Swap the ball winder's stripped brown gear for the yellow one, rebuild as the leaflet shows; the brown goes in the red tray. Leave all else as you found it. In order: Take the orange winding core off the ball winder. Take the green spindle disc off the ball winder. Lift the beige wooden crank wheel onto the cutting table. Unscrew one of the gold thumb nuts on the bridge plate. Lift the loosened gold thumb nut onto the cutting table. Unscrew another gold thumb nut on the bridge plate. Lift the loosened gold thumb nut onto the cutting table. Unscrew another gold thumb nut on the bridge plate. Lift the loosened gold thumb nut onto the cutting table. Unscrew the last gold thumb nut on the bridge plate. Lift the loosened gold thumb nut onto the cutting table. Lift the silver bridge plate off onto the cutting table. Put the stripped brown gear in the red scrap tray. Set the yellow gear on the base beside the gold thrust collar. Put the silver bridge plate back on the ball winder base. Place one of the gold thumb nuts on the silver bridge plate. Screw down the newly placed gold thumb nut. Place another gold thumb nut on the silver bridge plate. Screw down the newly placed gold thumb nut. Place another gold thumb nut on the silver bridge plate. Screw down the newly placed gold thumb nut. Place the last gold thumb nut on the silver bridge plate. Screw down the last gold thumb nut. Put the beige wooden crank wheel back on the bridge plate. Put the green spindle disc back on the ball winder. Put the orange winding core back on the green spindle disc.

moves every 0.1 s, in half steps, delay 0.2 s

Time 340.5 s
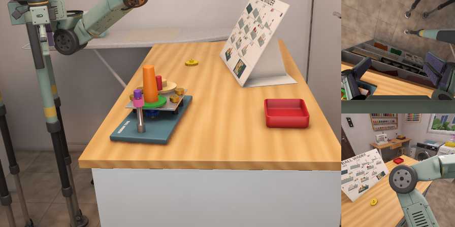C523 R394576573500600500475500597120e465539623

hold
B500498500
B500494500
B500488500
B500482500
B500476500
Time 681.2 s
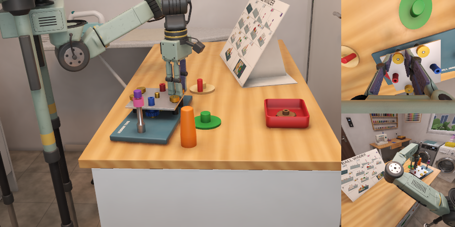C523 R501599526500600500456500410033e489550615

R500500500500386500500e502504501
R500500500500386500500e497496503
R500500500500394500486e502506501
R500500500500432500500
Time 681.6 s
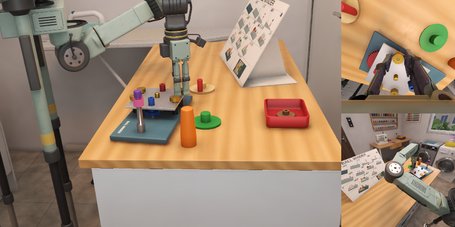C523 R501599526500600500539500408033e489550615

hold
R500500500500496500500
hold
hold
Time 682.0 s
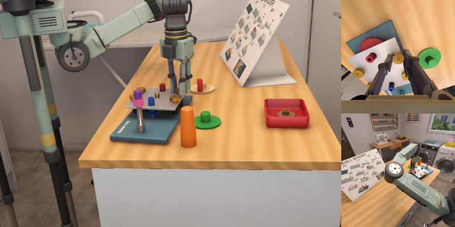C523 R501599526500600500579500439026e489550615

R500500500500508500492
R500500500500546500500
R500500500500586500500e517536496
R501500498500604500500
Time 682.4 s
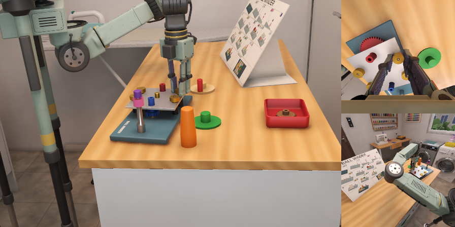C523 R501599526500600500578500437026e489550615

R501500498500608500500
R501500498500610500500
R500500500500608500500e501506498
R500500500500610500500
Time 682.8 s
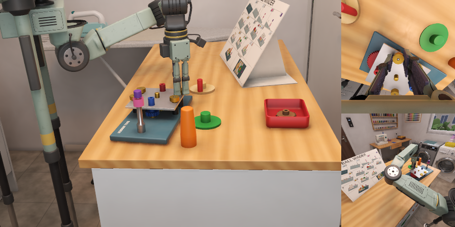C523 R501599526500600500518500402026e492557614

R498500499500610500500e497492500
R498500499500610500500
R498500499500612500500e499494502
R498500499500610500500e497492500
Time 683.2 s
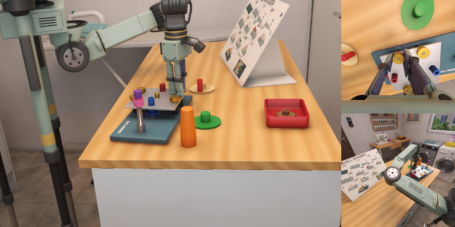C523 R501599526500600500442500418026e492559613

R498500499500610500500
R498500499500608500500e500500500
R498500499500608500500
R498500499500608500500e498496499
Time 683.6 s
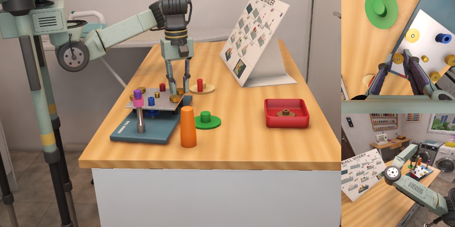C523 R502599526500600500401500486026e493559614

R500500500500610500500e497494500
R500500500500610500500e500500500
R500500500500600500500e498494499
R500500500500566500500
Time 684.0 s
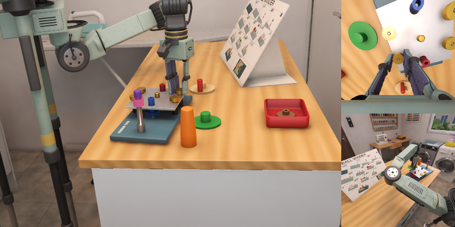C523 R502599526500600500422500563026e492558614

hold
hold
hold
R500500500501518498500
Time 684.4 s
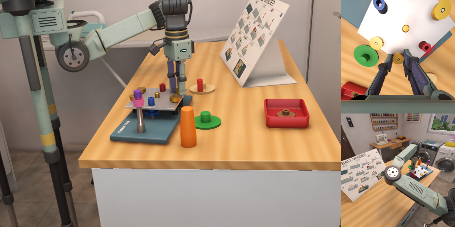C523 R501599526500600500460500592026e492558614

R500500500501538498500
R500500500500546500500
R500500500500544500500e501504498
R500500500500544500500e495484503
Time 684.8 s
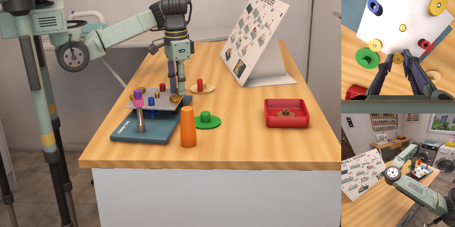C523 R501599526500600500473500596026e493559613

R500500500500546500500e493482505
R500500500500544500500
R500500500500544500500
R500500500500544500500
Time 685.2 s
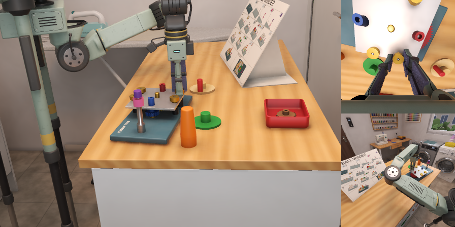C523 R501599526500600500506500600026e492557614

R500500500500546500500
R500500500500546500500e496486502
R500500500500544500500e492478503
R500500500500532500500
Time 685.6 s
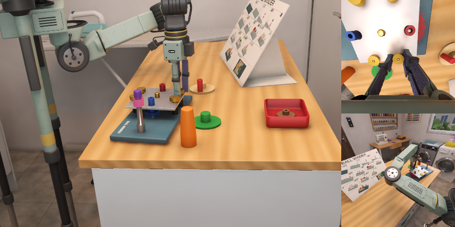C523 R501599526500600500538500592026e493560613

R500500500500484500500e503508500
hold
hold
hold
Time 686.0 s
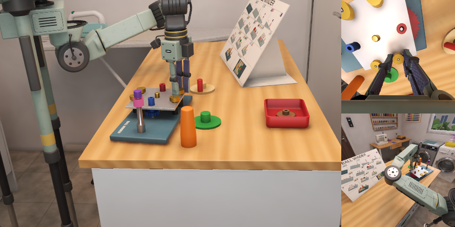C523 R501599526500600500552500586026e492558614

hold
R500500500500500500512
hold
hold
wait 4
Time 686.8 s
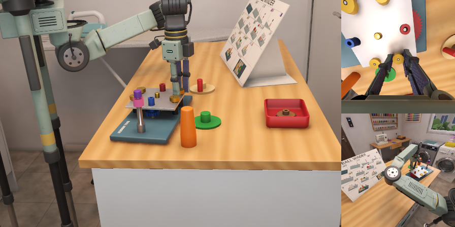C523 R501599526500600500547500588026e492558614

hold
R500490500500496500524
R500474500500490500500
R503458508500470500500
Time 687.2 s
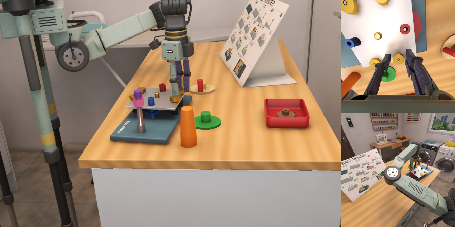C523 R501599526500600500547500588038e492558614

R509442526500442500500
R518450550500424500500
R525480575500420500500
R532506591500416500500
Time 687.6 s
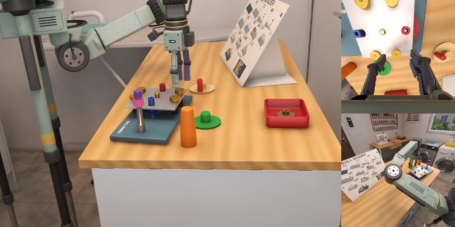C523 R502590528500600500525500597062e490552615

R533522594502416501500
R531530593502416501500
R530530591500420500500
R531528587500418500500
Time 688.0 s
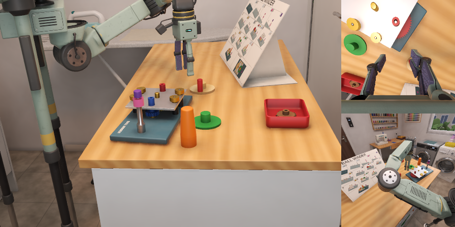C523 R509590546500600500464500593062e483549630

R526522575500418500500
R520518554500436500500e477506533
R511512536500466500500e493522523
R507506519500488500500e501518511
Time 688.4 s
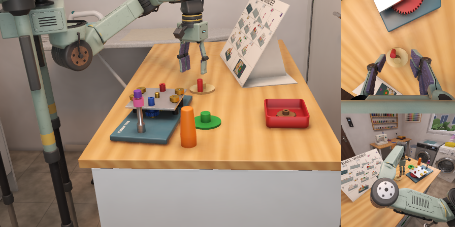C523 R515596564500600500417500556062e474548644

R504504511e500510506
R503502505e502504501
Re500502500
R502500501
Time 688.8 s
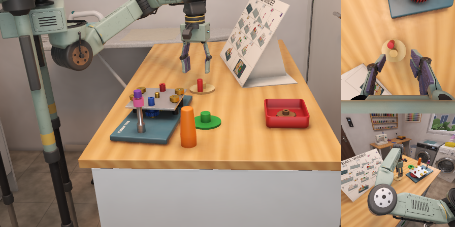C523 R517598569500600499409500541062e473552647

R499500502
hold
hold
hold
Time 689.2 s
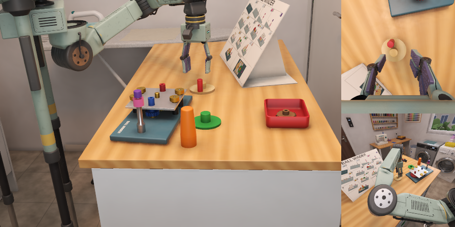C523 R517598570500600500409500542062e473552647

R514500496500504500480
R525506492500508500500
R519534493502510501500
R508560497501508498500
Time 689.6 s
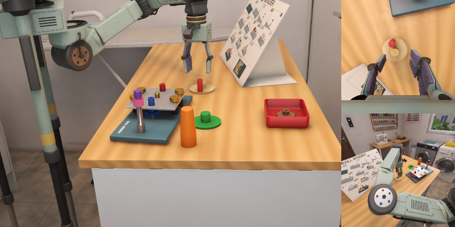C523 R519598570500600500410500543058e473552647

R500558500500506500500
R499538502500502500500
R500520500
R500512500
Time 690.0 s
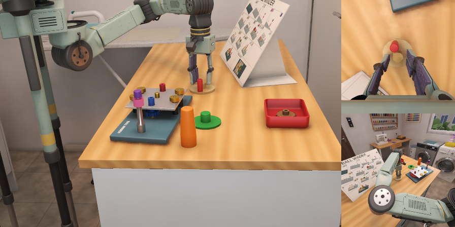C523 R520608569499600500412499548042e476557646

hold
R500502500
hold
hold
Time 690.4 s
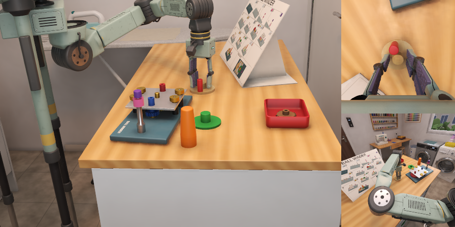C523 R520610569500600500412500548042e476558647

R500502500
R500504500498500499477
hold
R500500500500500500500
R500500500
hold
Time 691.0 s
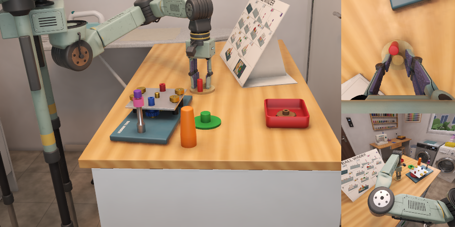C523 R520611569500600500412500548031e476559647

hold
R500500500500500500492
hold
R500498500
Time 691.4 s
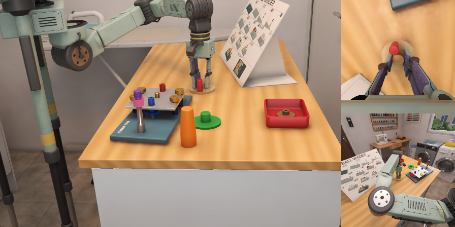C523 R521611569500600500412500548026e476559647

R498484499
R494466495
R476450476498500496500
R457444458497500495500
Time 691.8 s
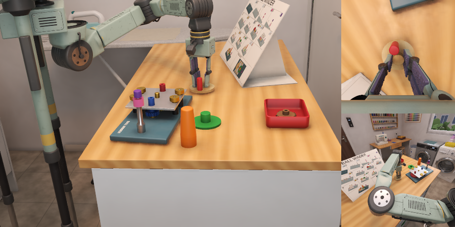C523 R520609569500600500412500548026e476558647

R443442443498500496500
R439442439498500496500
R437444438497500495500
R436444437495498496500e519488466
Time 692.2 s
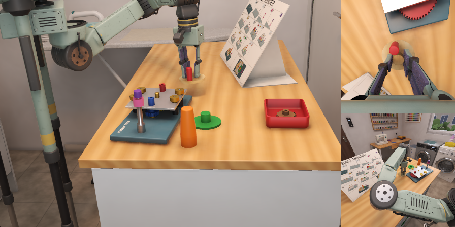C523 R511597559504600499412504548026e475551644

R434452435497498497500e525494458
R434466435498500496500e519484456
R439492439497500495500e527502457
R450516451495500496500e529518467
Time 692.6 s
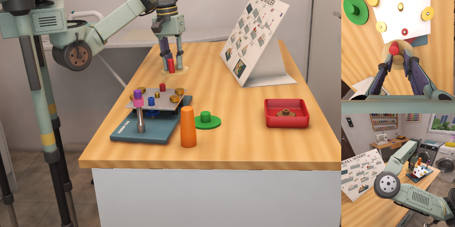C523 R497586546508600496412508547026e478546636

R471530470e518516482
R489526488498500499500e508510494
R497518497
R500510500
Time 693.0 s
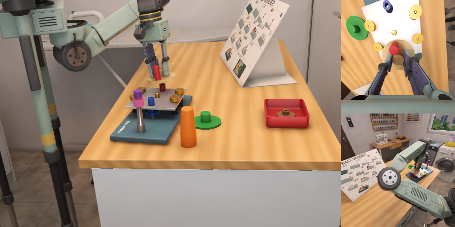C523 R488589537510599495412512547026e482547629

hold
R502502501
hold
hold
hold
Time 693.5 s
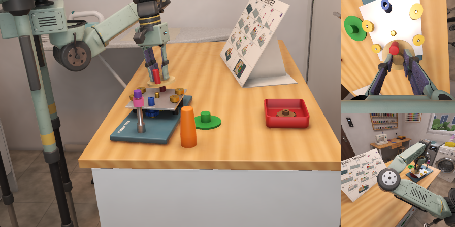C523 R487591537511599494412512547026e483548629

R500502500
R500504500
R500504500
R500506500
hold
R503502500
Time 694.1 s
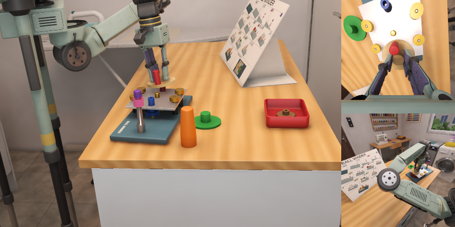C523 R488592537511599494412512547026e483548629

R504502498
R505502497
R504504498502500504500
R504502498505500510500
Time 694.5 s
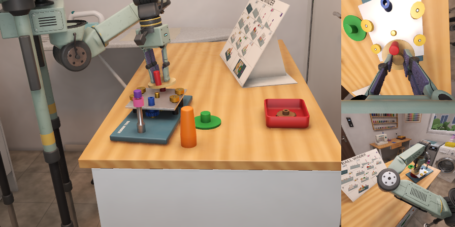C523 R488592537511599494412512547026e483549629

R504500498505500512500
R504500498507500514500
R501504498506500511500
R500506500
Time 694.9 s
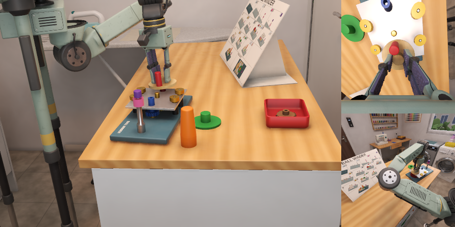C523 R489593536505600497412506547026e484549627

R499508502
R499510502
R500512500
R500512500
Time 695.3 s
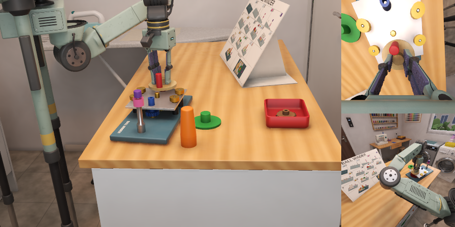C523 R489594536500600500412500547026e486550625

R500510500
R500516500
R500520500
R500524500
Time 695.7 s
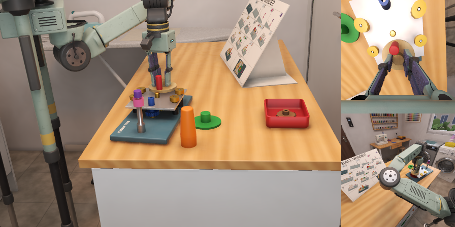C523 R489595536500600500412500547026e486551625

R500526500
hold
hold
R502512501
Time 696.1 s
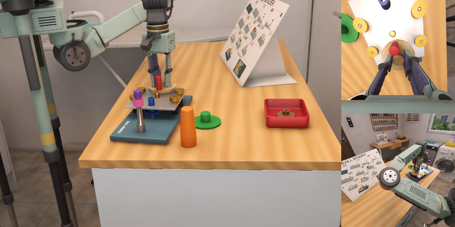C523 R489596536500600500412500547026e486551625

R502500501
R500492500
R500484500
R500482500
R500486500
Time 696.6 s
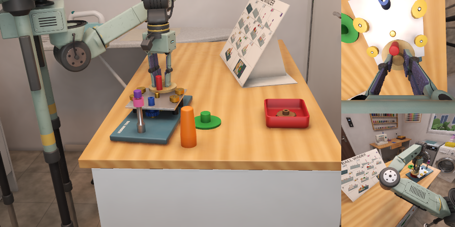C523 R489596536500600500412500547026e486551625

R500490500
hold
R500496500
hold
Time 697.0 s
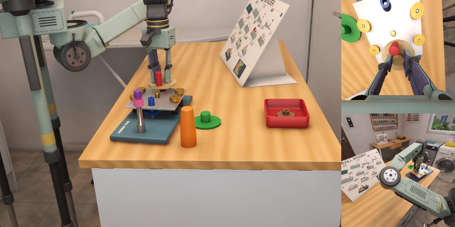C523 R489593536500600500412500547026e485549625

hold
R500500500
R500504500
R500510500
R500514500
R499514502
R499510502
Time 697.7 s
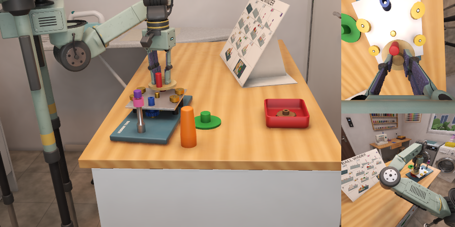C523 R489594536500600500412500547026e485550625

hold
R500502500500500500516
hold
hold
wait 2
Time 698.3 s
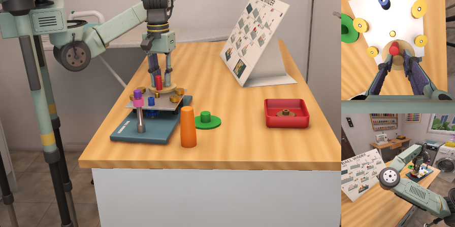C523 R489596536500600500412500547026e486551625

hold
hold
hold
R500498500
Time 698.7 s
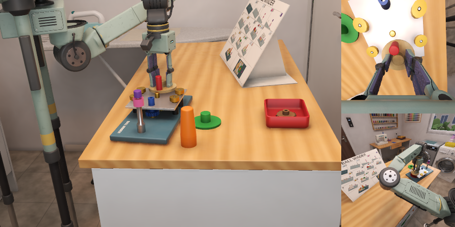C523 R489596536500600500412500547040e486551625

R500484500
R500464500
R500436500
R505420494
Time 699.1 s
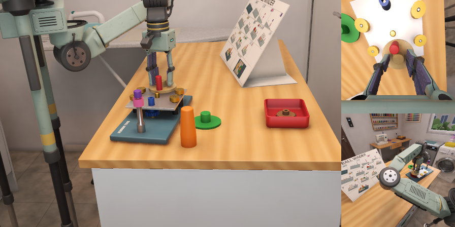C523 R489593536500600500412500547042e486550625

R526428470
R548458444
R560498430
R561528429
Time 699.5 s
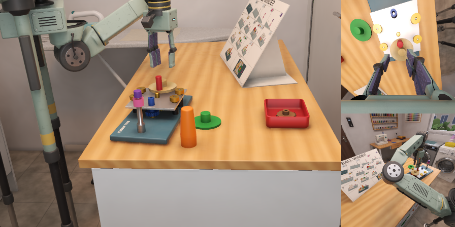C523 R492579532500600499412500547042e484544621

R564546428
R564554428
R561554429
R560554430
